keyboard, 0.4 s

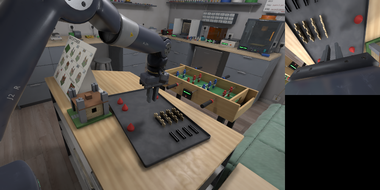R 59 330 547, -3 100 4, -87 -1 -50, 17. Base. Camera 429, 3 50 87, 100 -6 0

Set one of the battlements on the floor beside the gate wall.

> d60 f34 s17 k2 e2 l1
